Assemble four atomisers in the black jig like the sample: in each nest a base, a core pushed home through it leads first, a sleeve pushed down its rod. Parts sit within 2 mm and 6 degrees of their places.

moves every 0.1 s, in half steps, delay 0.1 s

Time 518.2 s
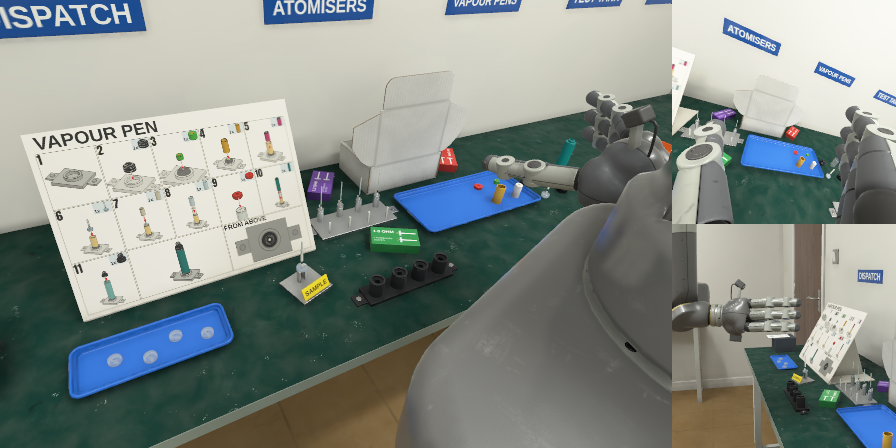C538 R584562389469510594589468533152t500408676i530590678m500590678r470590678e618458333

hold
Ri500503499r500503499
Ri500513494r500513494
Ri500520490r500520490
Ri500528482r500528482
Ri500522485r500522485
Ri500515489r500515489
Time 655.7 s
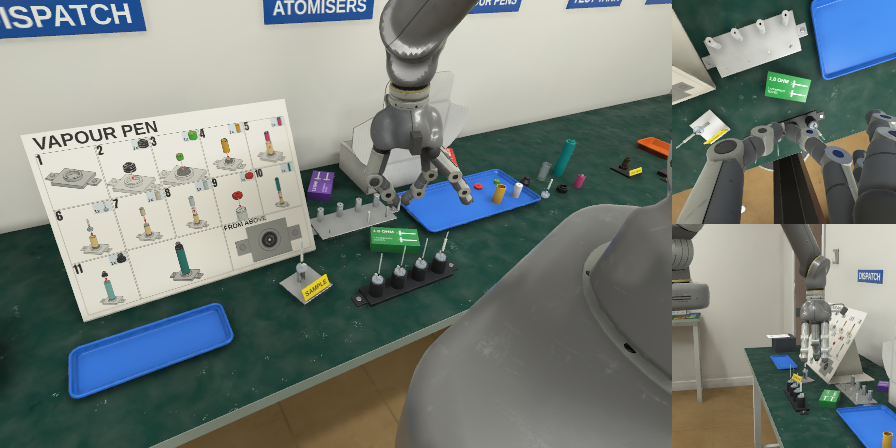C538 R539596395509599504599491505001t500487676i530610668m500511678r470610668e576446352

R541502453498518499500
R524506474
R513512487
R505512494e505508507
R501508498500500500500e504506506
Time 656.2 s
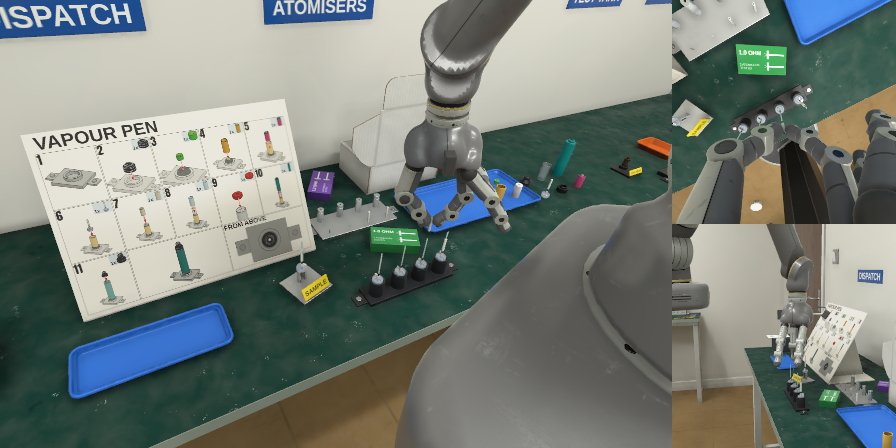C538 R547597386509600503599491495001t500487676i530610668m500511678r470610668e577444349

Re500502504
hold
hold
hold
R498506499
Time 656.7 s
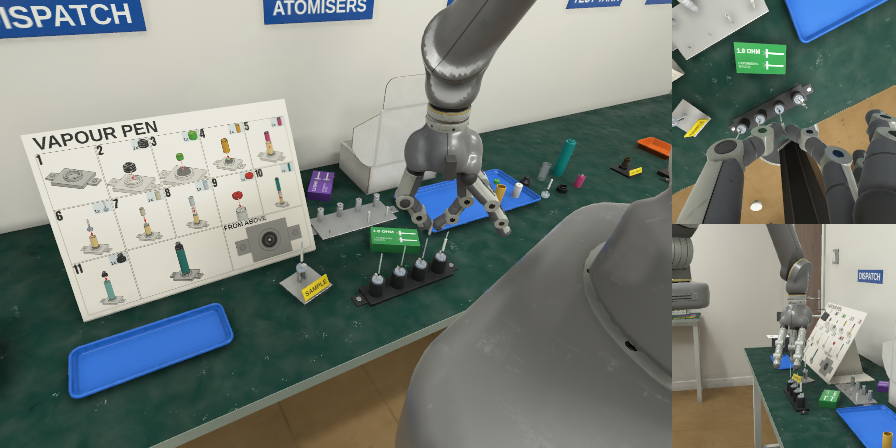C538 R547598386509600503599491495001t500487676i530610668m500511678r470610668e577444350

R497512501
R497512501
R500512500
R501514498
R500516500
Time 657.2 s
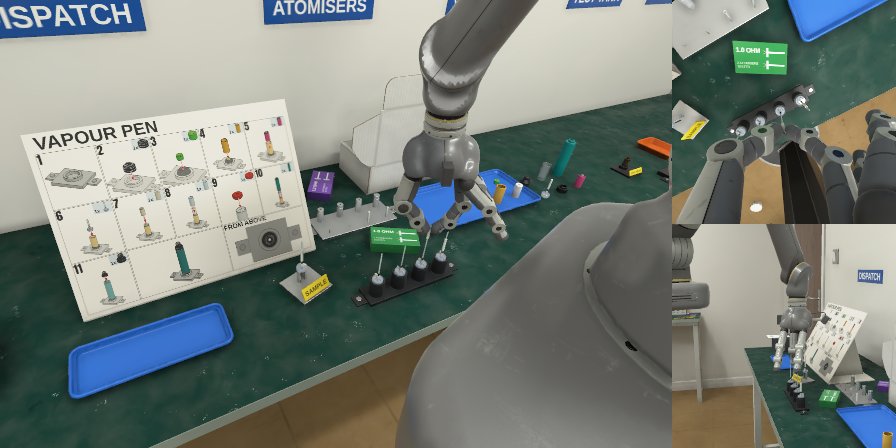C538 R547602386509600503599491495001t500487676i530610668m500511678r470610668e576447352

R499526502
R500536500
R500538500
R500534500
R498526499
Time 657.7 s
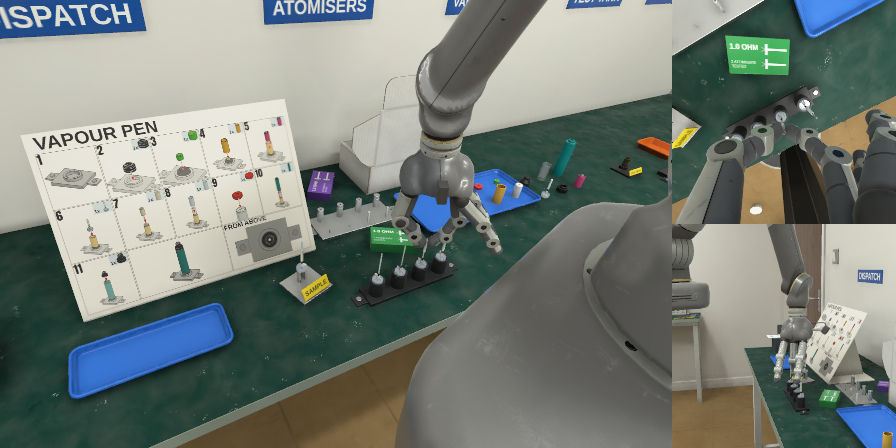C538 R546611386509600503599491495001t500487676i530610668m500511678r470610668e574453358

R500516500
hold
R500502500
hold
hold
Rt500502499m500496499
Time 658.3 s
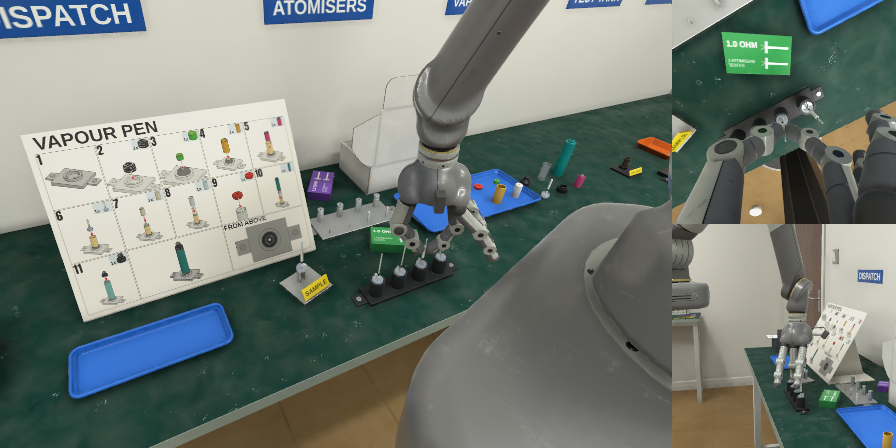C538 R546613386509600503599491495000t500487676i530610668m500511678r470610668e573454360

Rt500501500m500499500
Rt500499500m500501500
Rt500497500m500502500
Rt500496500m500503500
hold
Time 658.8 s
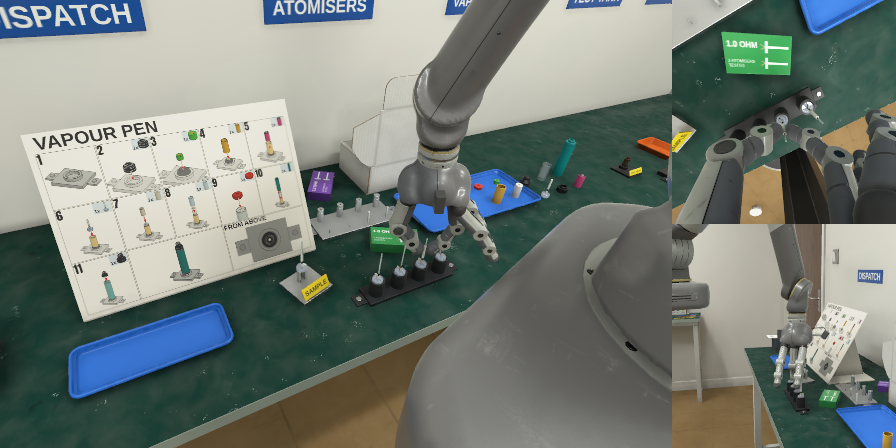C538 R546613386509600503599491495004t500486676i530610668m500513678r470610668e573454360

Ri500503498r500503498
Ri500509494r500508494
R500496500t500499500i500511492m500501500r500511492
R500478500i500510492r500510492
R499456502503500499500r500507494e512470470
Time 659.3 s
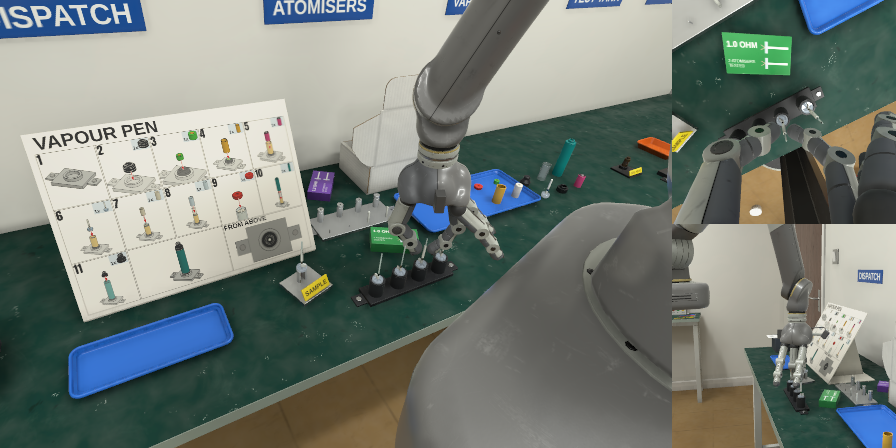C538 R546611386510600503599491495009t500483676i530620661m500515678r470620661e573453358

R493436510510502498500i500504496e498452459
R488432525519502498500i500504496r500503498e474442454
R470454552526506497500i500504496
R458484575530512497500i500505496
R454498589530512497500
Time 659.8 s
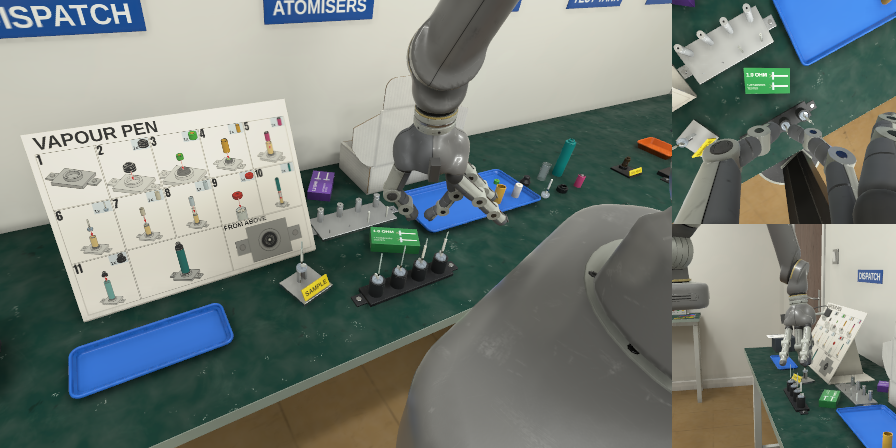C538 R542598395511598518599490489009t500483676i530621660m500515678r470625656e568443351

R455500587526512497500e445522526
R455502587515514496500i500501499e465534534
R456512588505514498500e480546541
R459534582492510503500e500568554
R467554571479508505500e523588563
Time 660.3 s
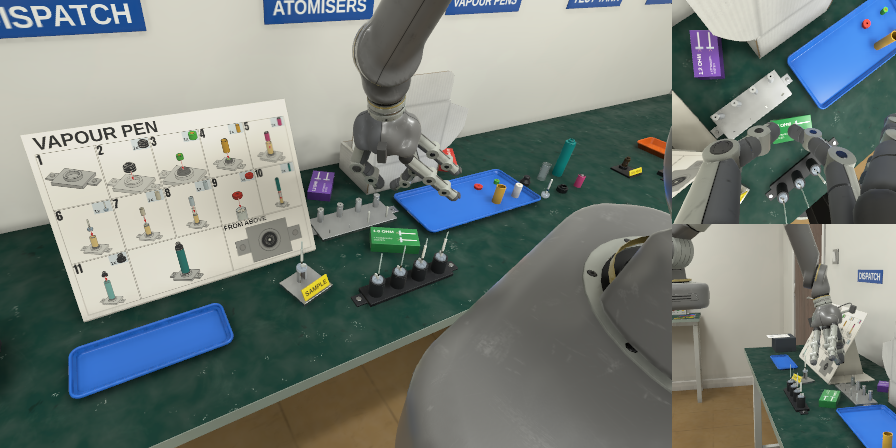C538 R528601421516595528596491475010t500483676i530625657m500515678r470625657e555454362

R482566549472504506500e539600562
R491568527471500508500e546600552
R496554512473500509500e542586537
R498534504479500507500
R500516500488500505500
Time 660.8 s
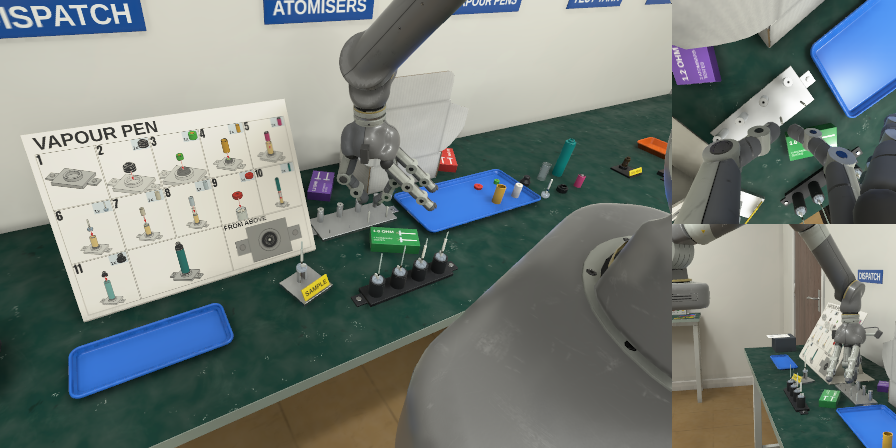C538 R525617428511599502597490476010t500483676i530625657m500515678r470625657e565478374

hold
hold
R500516500
R502532501
R501536498
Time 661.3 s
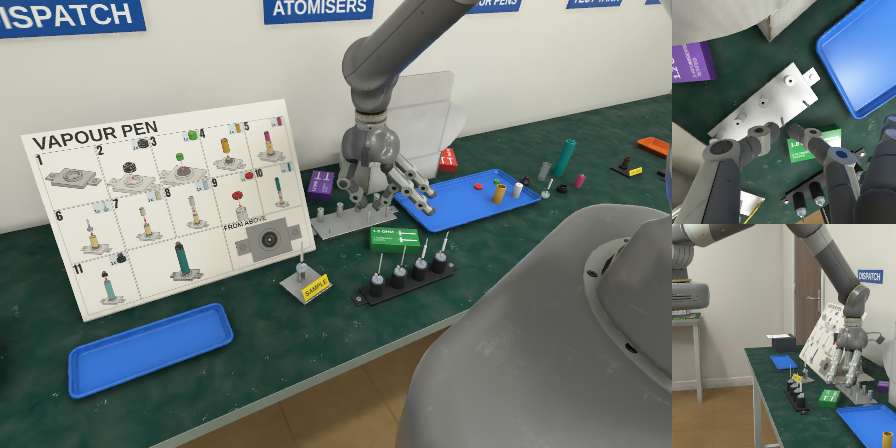C538 R525621428510600501597491476010t500483676i530625657m500515678r470625657e565482375

R500526500
R501514498
R500504500
hold
Rt500504500m500495500
Rt500505500
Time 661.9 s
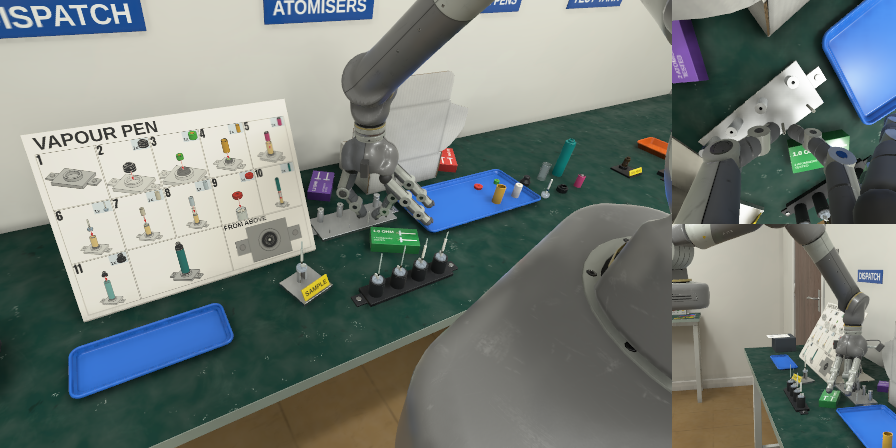C538 R525625428510600501597491476009t500483676i530625657m500515678r470625657e565484376

R500500500m500495500
Rt500505500m500494500
Rt500501500m500497499
Rt500502498i500496504m500495497r500497503
Rt500502498i500494505m500495497r500495504
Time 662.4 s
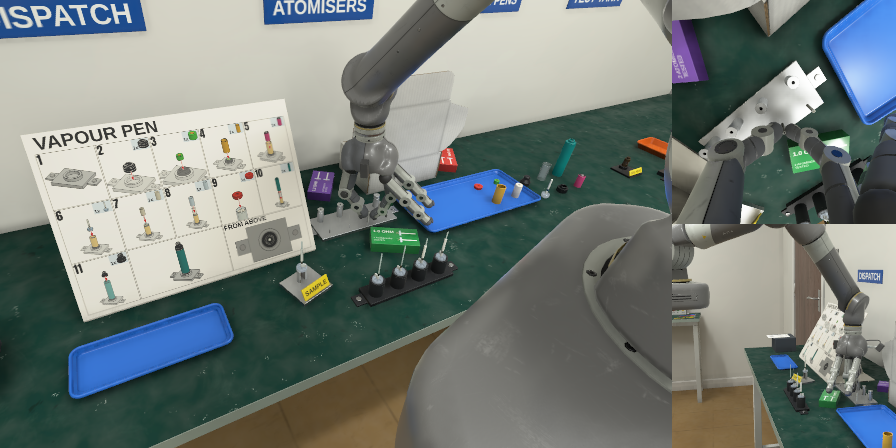C538 R525625428510600501597491476001t500486676i530625657m500511679r470625657e565484376

Rt500505499i500493506m500493498r500494505
Rt500505499i500494504r500495504
Ri500494504r500494505
Ri500495504r500494505
R500498500i500495504
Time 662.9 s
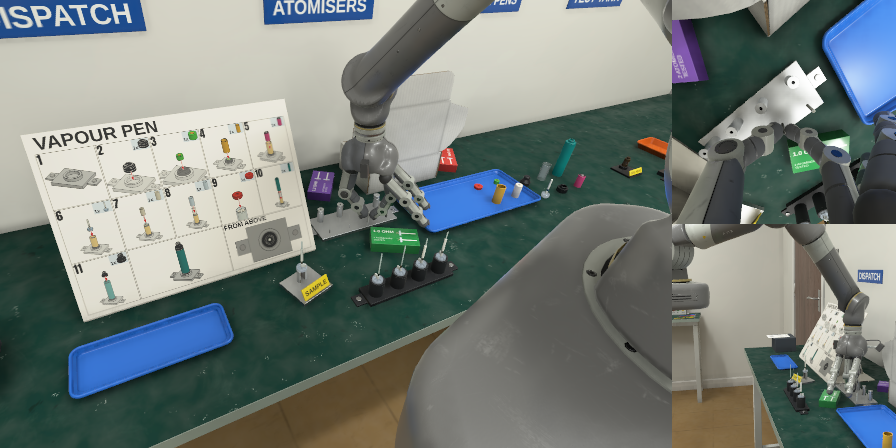C538 R525625428510600501597491476000t500487676i530615664m500510679r470617664e565484376

R500486500m500493497r500499500
R501468498r500502498
R500444496r500502499
R501426489r500497502
R506414474
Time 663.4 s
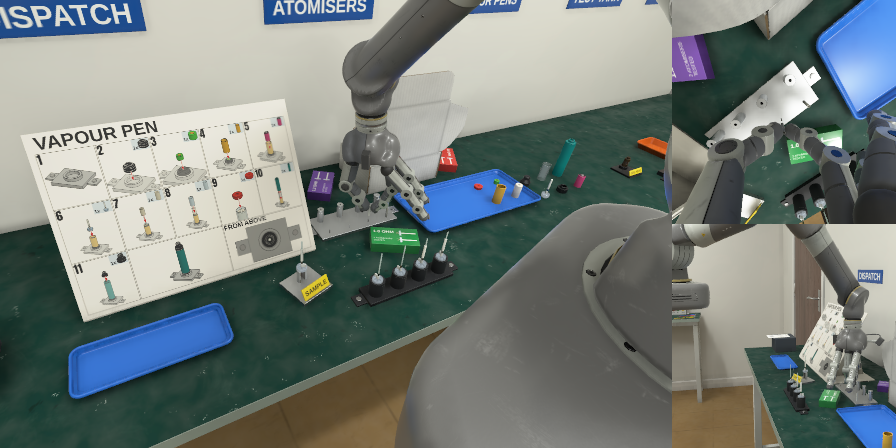C538 R525616427510600502597491476000t500487676i530611668m500510679r470616664e567476373

R512412453i500499500r500498501
R515428429498496499500r500498501
R518448411498494499500
R522470402498494499500
R523486395498494499500
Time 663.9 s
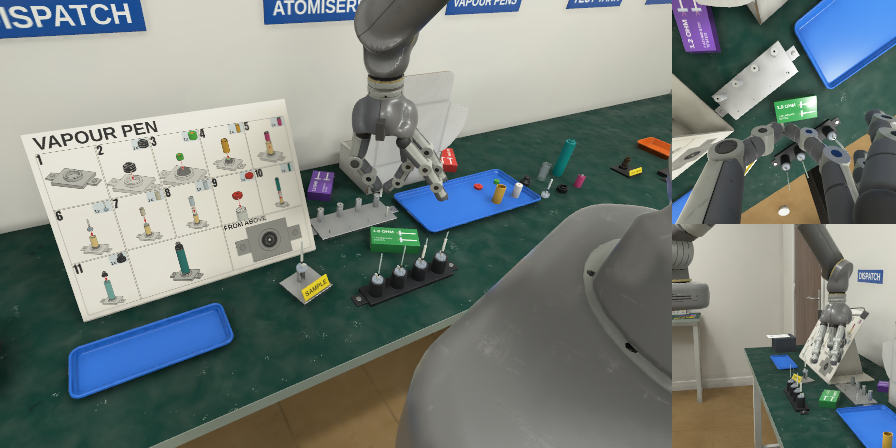C538 R529597410510599502597491479000t500487676i530610668m500510679r470611667e571454360

R523498395497494501500
R520500401497496501500
R518500419498496499500
R512502439498496499500
R507508463
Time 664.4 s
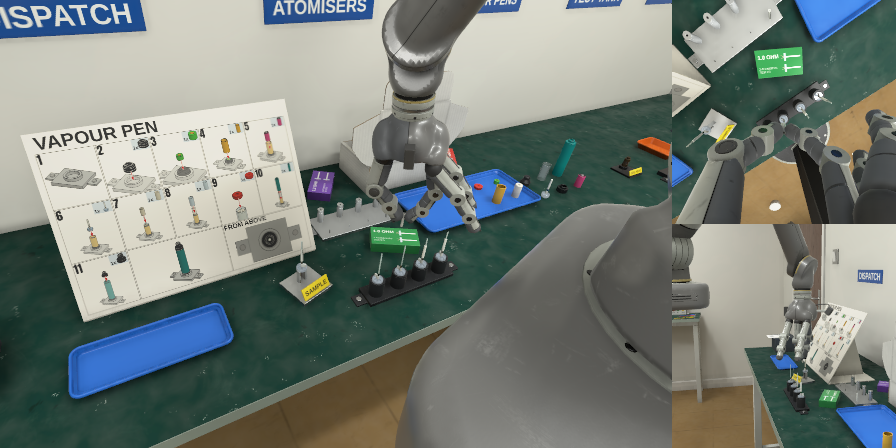C538 R535596384510599503598491484000t500487676i530610668m500510679r470611668e571443350

R504512482
R501512494
R499508497
R501504498
hold
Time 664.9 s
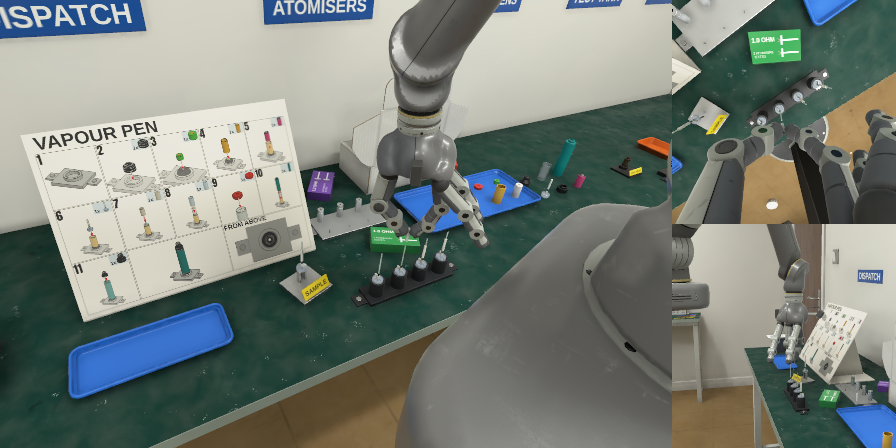C538 R536598380510599502598490484000t500487676i530610668m500510679r470611668e570444351

R500500500
hold
hold
R499506502
R499512502e504510511
R499512502
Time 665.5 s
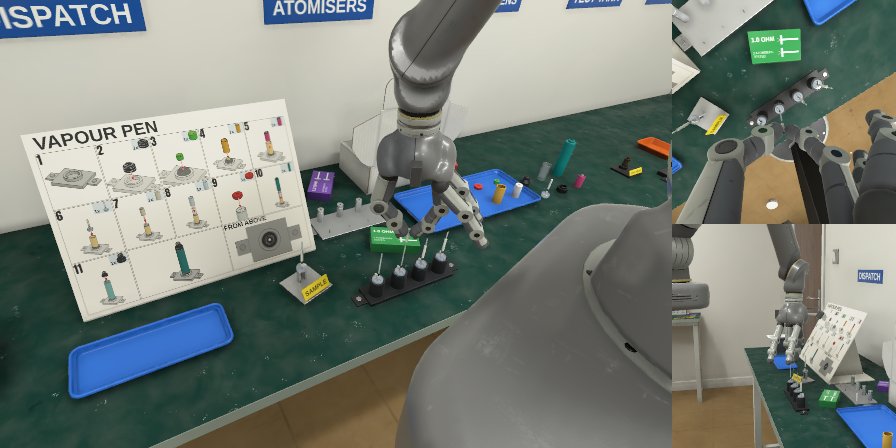C538 R536599381510599502598490484000t500487676i530610668m500510679r470611668e570445352

R500510500
R500512500
R500516500
R500528500
R500536500
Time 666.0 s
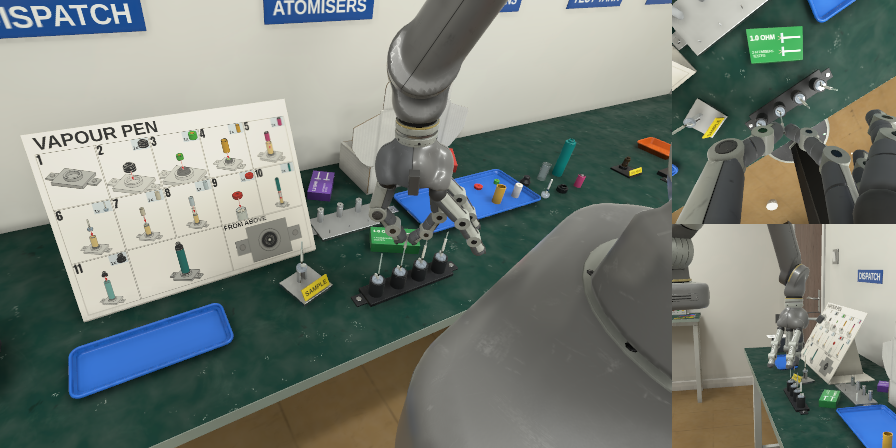C538 R536603381510599502598490484000t500487676i530610668m500510679r470611668e569448356

R500538500
R500534500
R500526500
R500516500
hold
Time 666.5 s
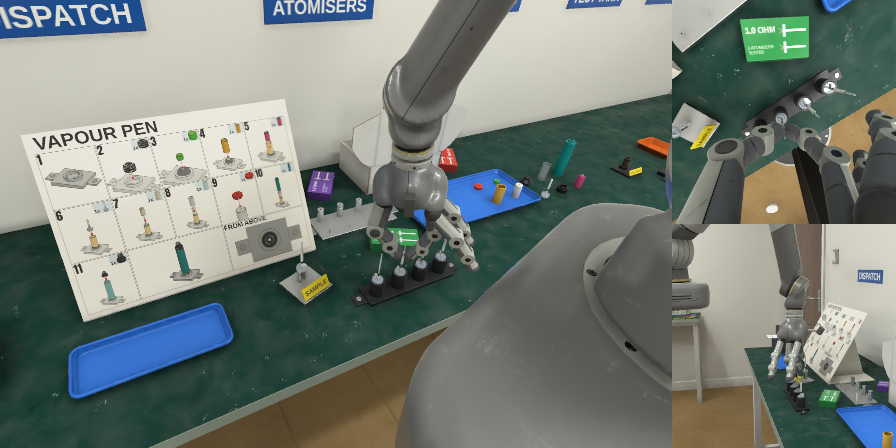C538 R536612381510599502598490484000t500487676i530610668m500510679r470611668e566454361

hold
hold
Rt500503499m500495498
Rt500501500m500498500
Rt500499500m500501500
Rt500498500m500502500
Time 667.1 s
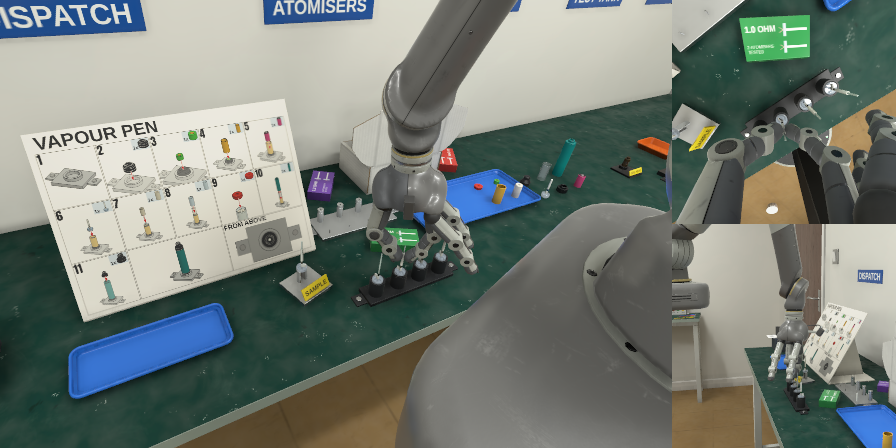C538 R536612381510599502598490484001t500487676i530610668m500511679r470611668e566454361

R500502500t500496500m500503500
Rt500495500m500504500
Ri500501499m500504500r500501499
Rt500498499i500507495m500503499r500507495
Ri500510493m500501499r500510492
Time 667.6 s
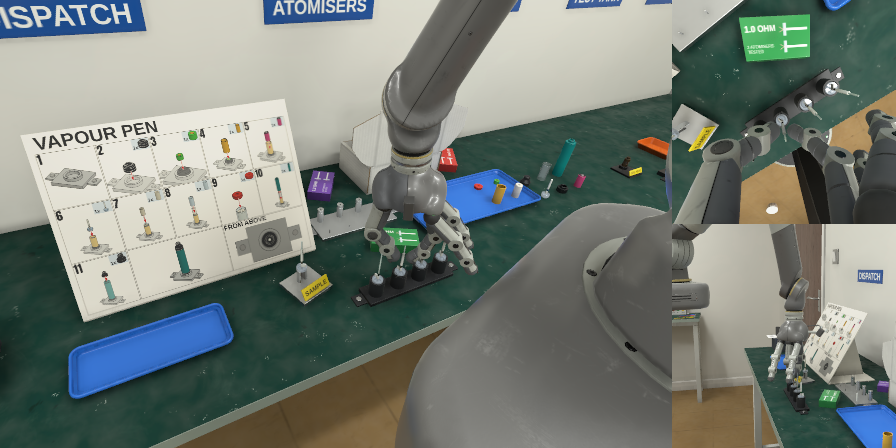C538 R536613381510599502598490484011t500482676i530612667m500516679r470612667e566454361

Ri500509493r500510492
R500496500i500508494r500508494
R500474500
R501450503503500499500i500504497r500503498
R500434518510500498500
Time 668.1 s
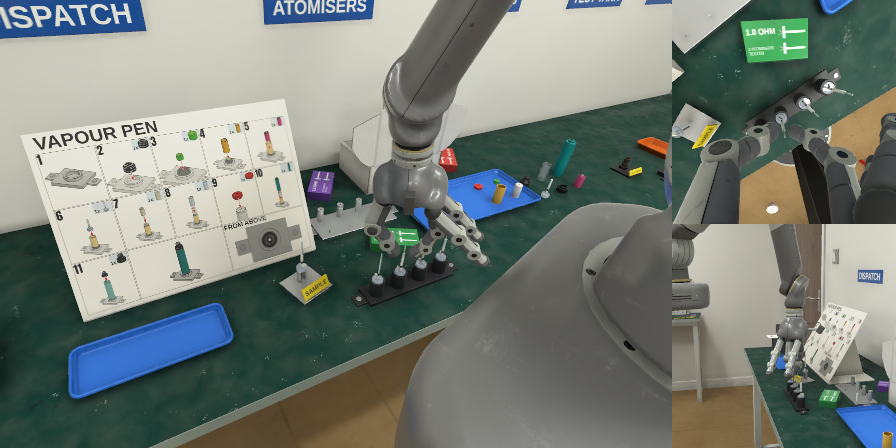C538 R536607381510599503598490484011t500482675i530624658m500516678r470624657e567450357

R499430538520502496500i500501499e491446451
R497454568530502495500
R501482592532504494500
R499498605532504494500
R500502607527504495500
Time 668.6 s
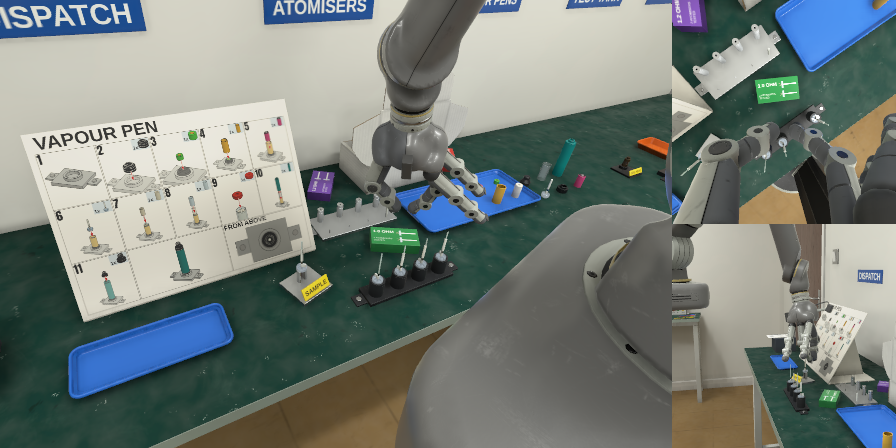C538 R536597398514596524597491479011t500482675i530625657m500516678r470625657e561442351

R500504607517504497500
R501510606505506498500e509544540
R501530601492506503500e531568554
R504552591479504505500e548590562
R504570564471500508500e554608562
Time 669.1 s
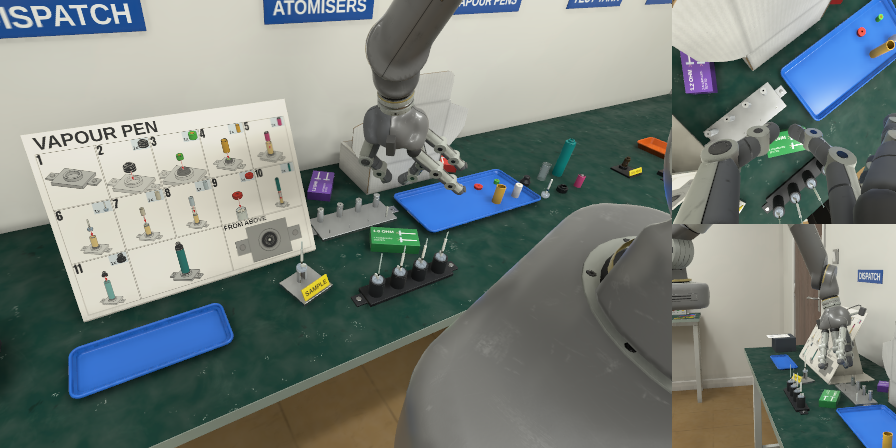C538 R536603429516596525596490475011t500482675i530625657m500516678r470625657e563459365

R502576537467500508500e554614554
R501562516471500508500
R499540506479500507500
R499518502488500505500
hold
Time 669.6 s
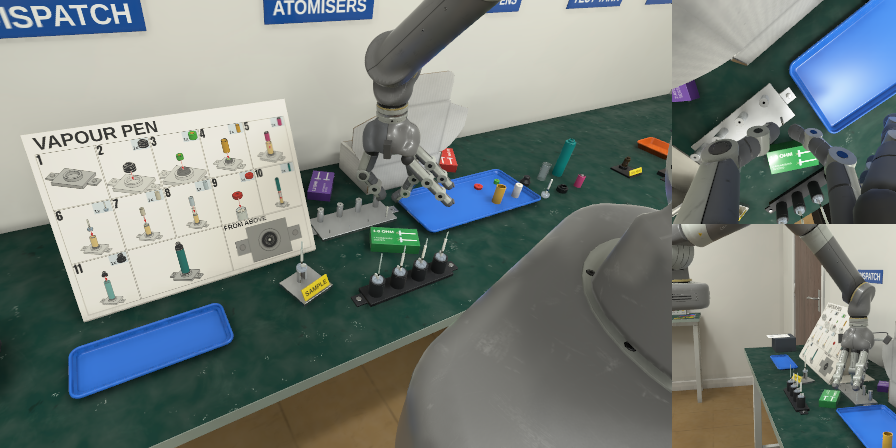C538 R536617433510599501597491477011t500482675i530625657m500516678r470625657e572481374

R501500498500500500500
R501500498
R500502500
R501516498
R502532496
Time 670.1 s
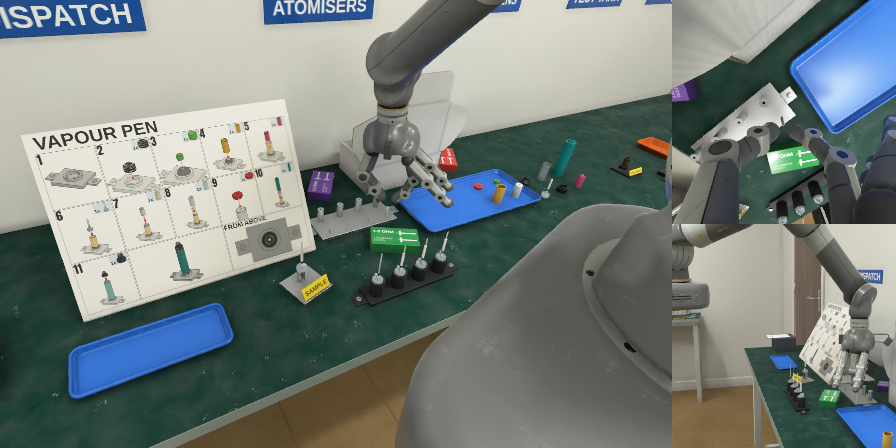C538 R536619433510599501597491477011t500482675i530625657m500516678r470625657e572482374

R501536498
R500528500
R500514500
hold
hold
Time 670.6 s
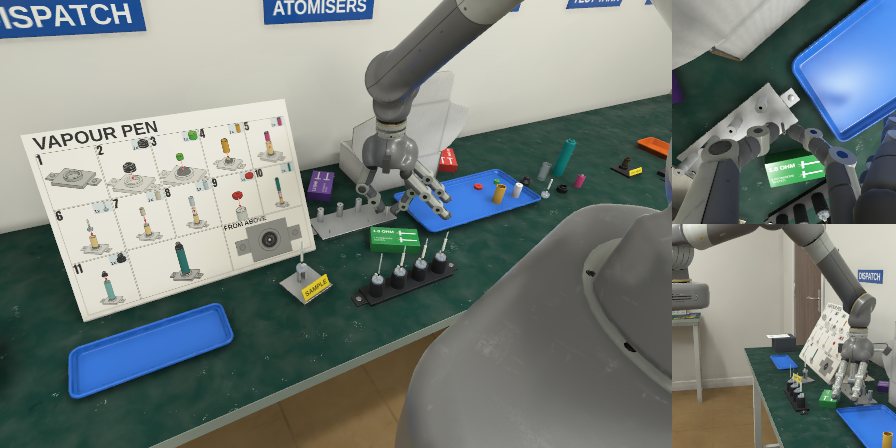C538 R536625433510599501597491477011t500482675i530625657m500516678r470625657e572486376

Rt500503501m500496500
R500500500t500504501m500495500
Rm500495500
R500502500t500505500m500495500
Rt500506500m500495500
Rt500502499m500498499
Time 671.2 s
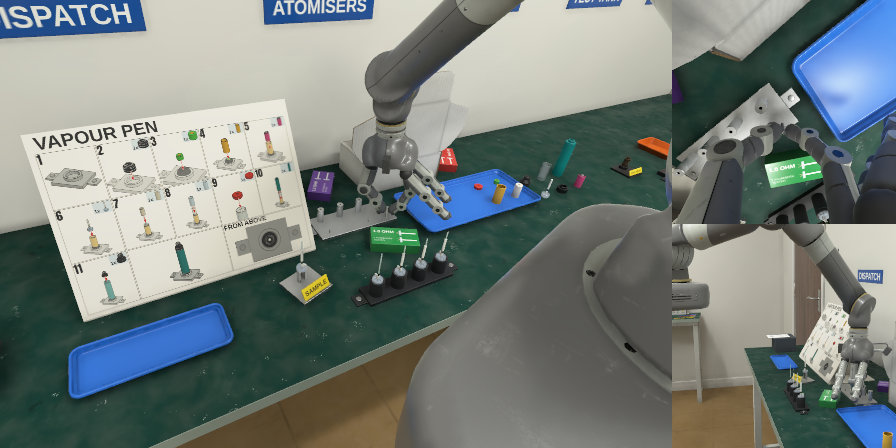C538 R536625433510599501597491477002t500486676i530625657m500511679r470625657e572486376

Rt500503498i500496503m500495497r500498502
Ri500493506m500494497r500496504
Rt500504499i500493506m500493498r500494505
R500496500i500494505
R500484500i500493506r500496503
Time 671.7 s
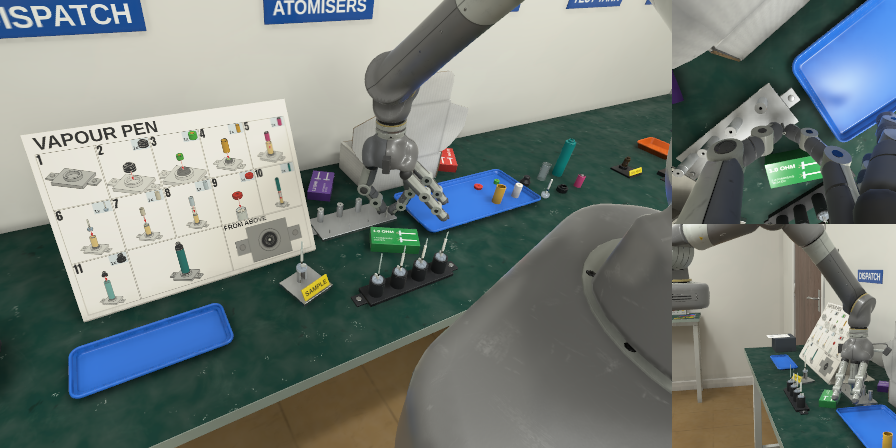C538 R536625433510599501597491477001t500487676i530618662m500510678r470620661e572487376

R500468500i500494504r500496503
R500446496i500496503r500495503
R498426490i500500499r500495503
R494414472i500499501r500495503
R489412454
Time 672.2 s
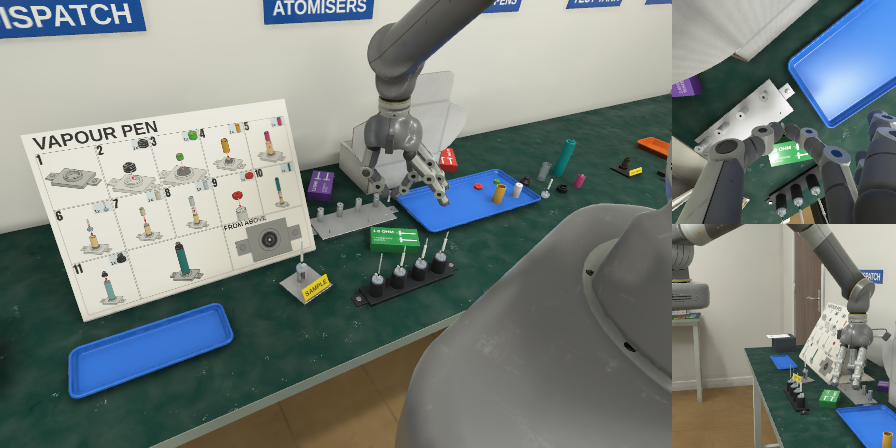C538 R536609430510599502597491477000t500487677i530613666m500510679r470612666e573473371

R486426433498496499500
R485446414498494499500t500504498i500499500
R480468401498494499500i500501499
R478486395498494499500
R477496393497494501500i500499500
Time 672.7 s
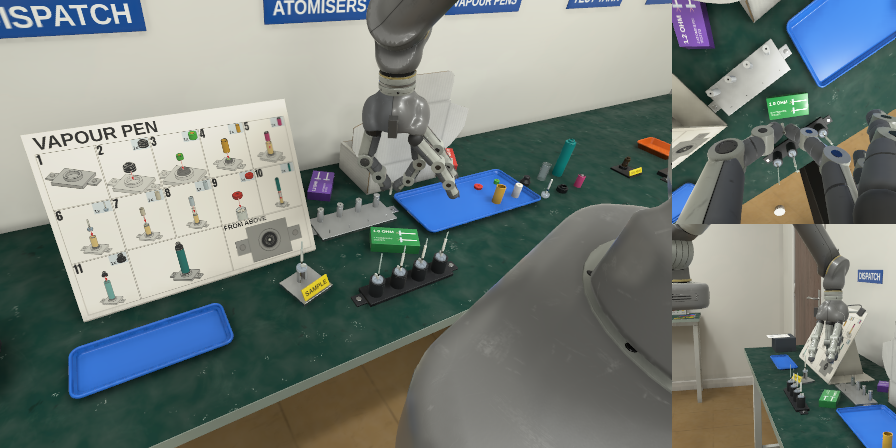C538 R531596407510599503598490481000t500487676i530612667m500510679r470611667e572454359

R478500395497494501500
R480500396498494499500e481466475
R480500401498494499500e478470478
R484502420
R488506443497498501500
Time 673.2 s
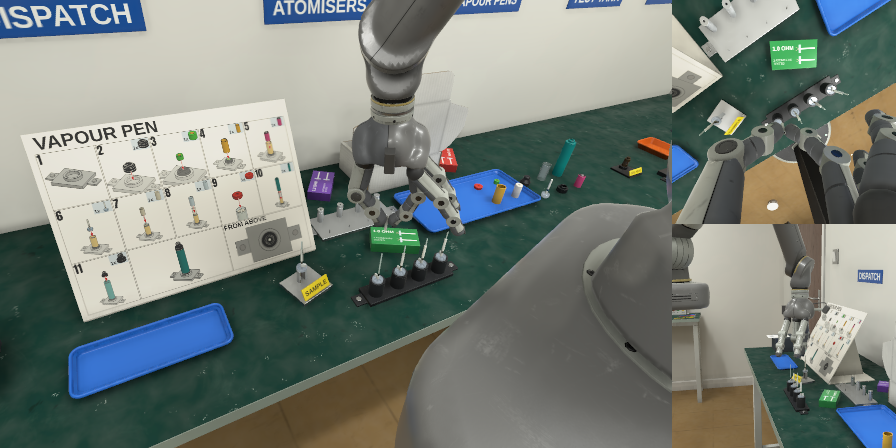C538 R526596380510599503599490486000t500487676i530610668m500510679r470611667e566444352

R493510465
R497514483
R498512495
R500508500
hold
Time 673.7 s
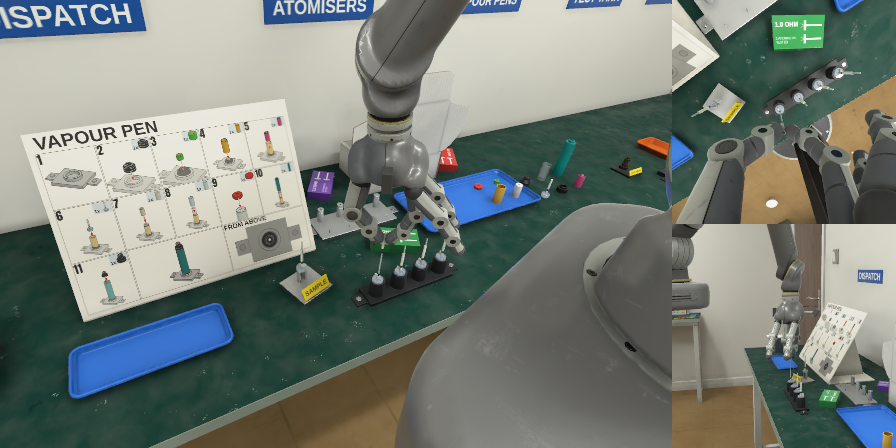C538 R525598375510599502599490487000t500487676i530610668m500510679r470611667e564444353

hold
R500500500
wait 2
R500506500
R501510498
R499512497
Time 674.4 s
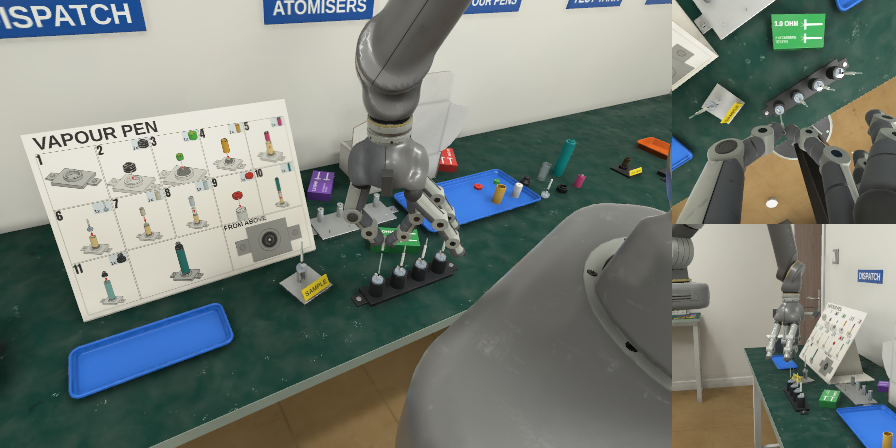C538 R525600375510599502599490487000t500487676i530610668m500510679r470611667e563445354

R498512499
R500512500
R502516501
R500528500
R498536499
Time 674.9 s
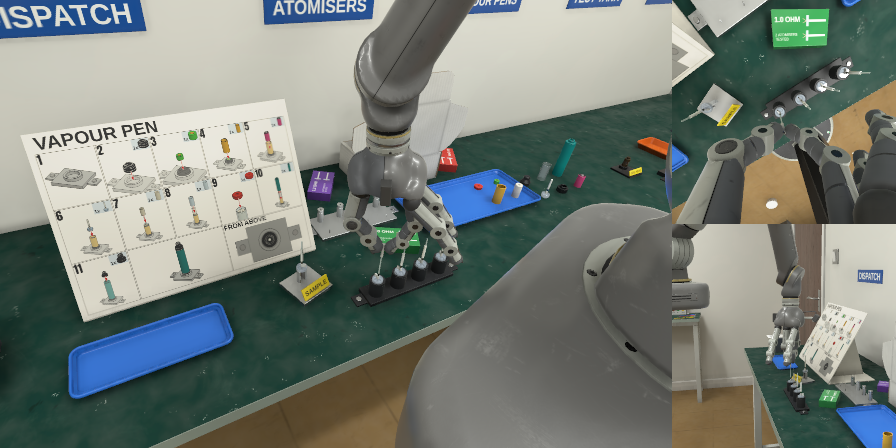C538 R525604375510599502599490487000t500487676i530610668m500510679r470611667e562447356

R500538500
R500534500
R501526498
R500516500
hold
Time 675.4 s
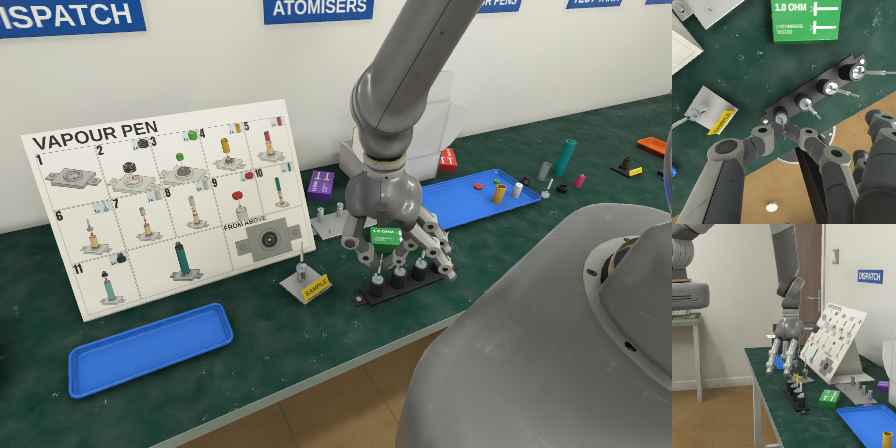C538 R525613375510599502599490487000t500487676i530610668m500510679r470611667e558454362

hold
hold
Rt500502500m500495498
Rt500501500m500498499
Rt500499500m500501500
Rt500498500m500502500
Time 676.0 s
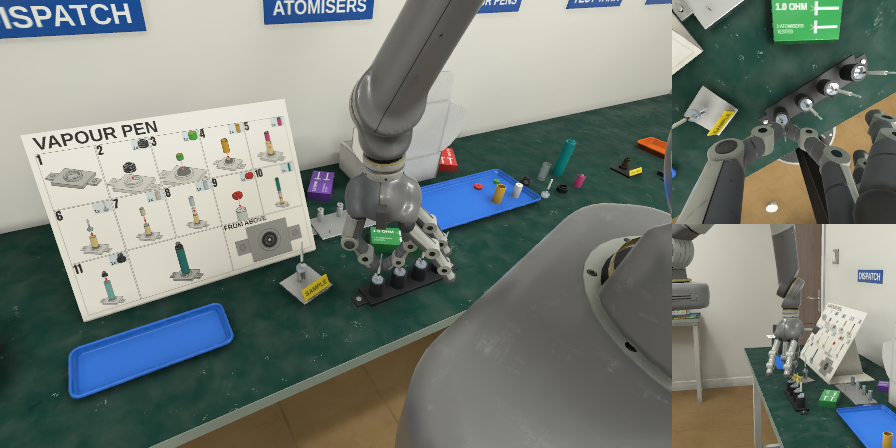C538 R525613375510599502599490487001t500487676i530610668m500511679r470611667e558454362

Rt500496500m500503500
Rt500495500m500504500
R500500500i500501499m500505500r500501499
Rt500499500i500508495m500503500r500507495
Ri500510493m500501499r500510493
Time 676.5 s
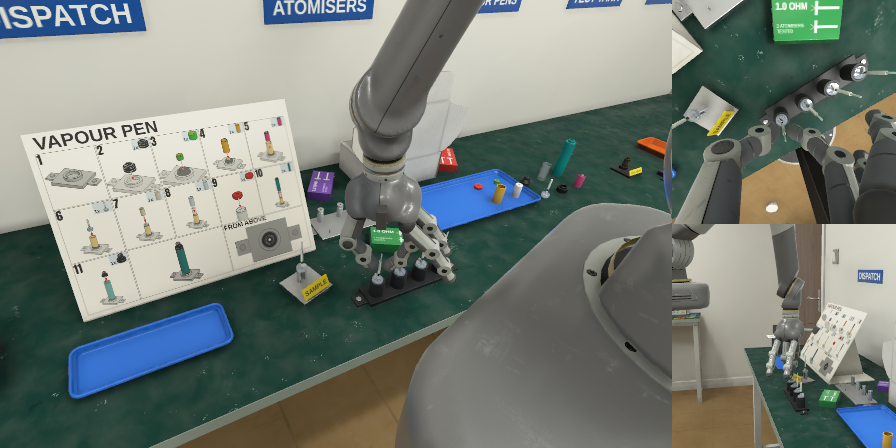C538 R525613375510599502599490487010t500482676i530610668m500515679r470611667e558454362

Ri500510493r500509493
R500496500i500508494r500508494
R500476500
R500452500t500496499i500503497m500504500e521466472
R499428506t500488499i500501499m500512500r500501499e532454458
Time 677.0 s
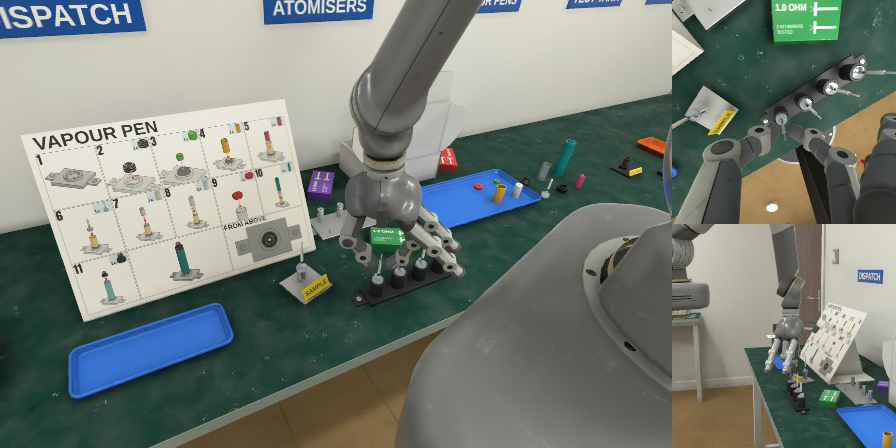C538 R525609375510599502599491487010t500482676i530624658m500516678r470624658e560450359

R497414514503498499500t500485499i500501499m500514500e530446448
R492426525509498500500t500488500i500504496
R488446534520500501500i500504496
R487466540529500501500i500503497
R486480542533498501500i500504497
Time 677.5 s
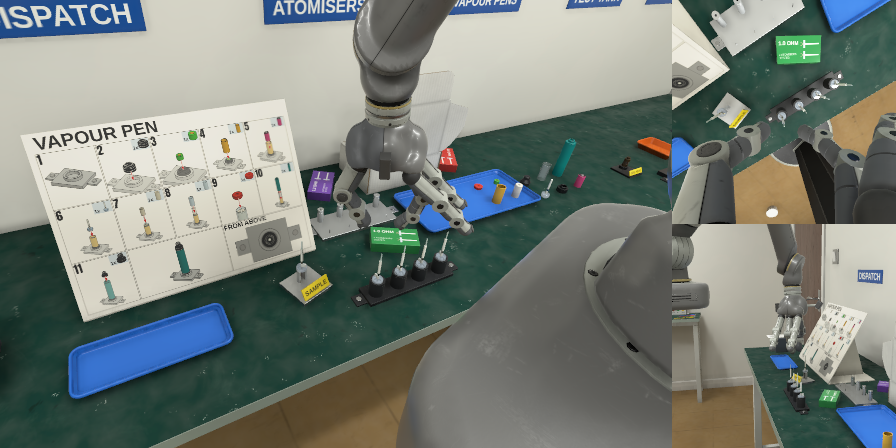C538 R523591382509599513599492486038t500468676i530622659m500530678r470625657e559437346

R486490542533498501500
R485496544532498503500i500502498e470500498
R484500546532498503500e490514515
R487500545530498502500
R488504534523498503500
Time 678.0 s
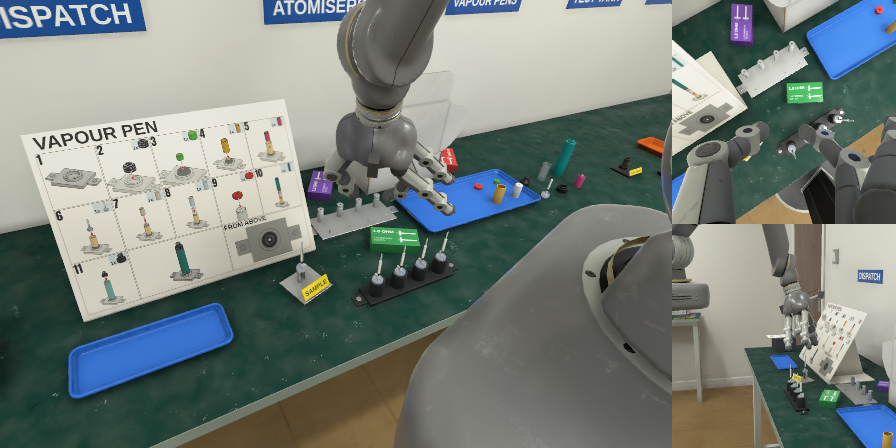C538 R519589394507591541599498487039t500468676i530625657m500530678r470625657e552438346

R491510518515500501500
R498508508
hold
hold
hold
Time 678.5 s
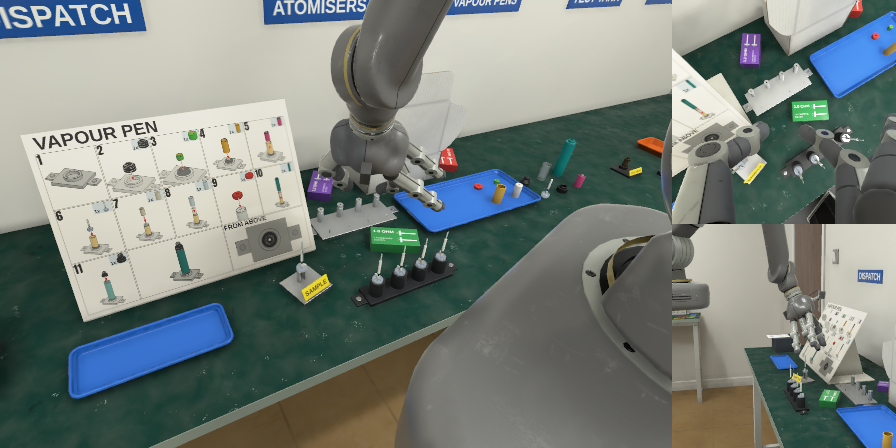C538 R518590398507587550599500487039t500468676i530625657m500530678r470625657e551440349

hold
hold
hold
hold
hold
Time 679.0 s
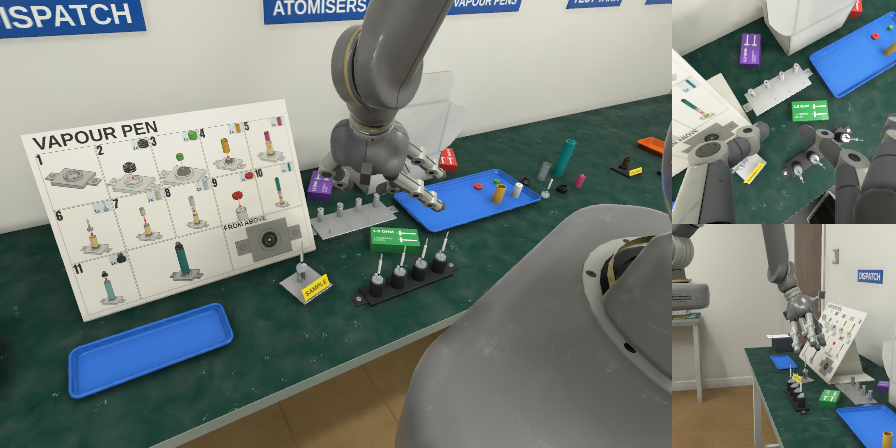C538 R518590398507587550599500487039t500468676i530625657m500530678r470625657e551440349

hold
hold
hold
hold
hold
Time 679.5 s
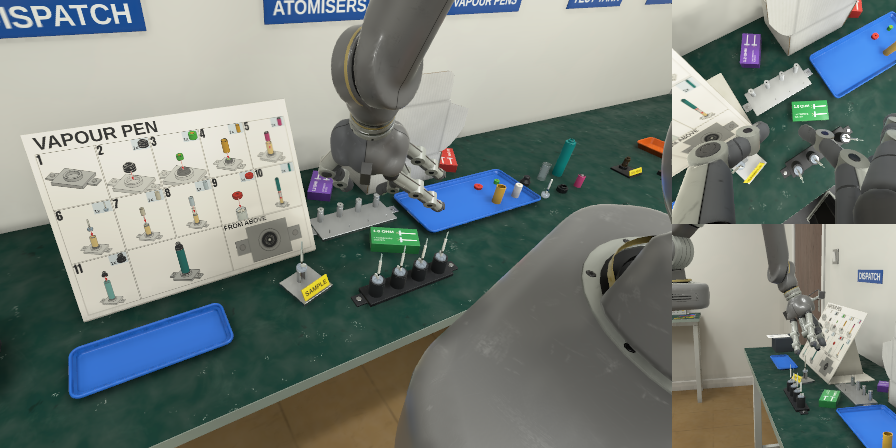C538 R518590398507587550599500487039t500468676i530625657m500530678r470625657e551440349

done
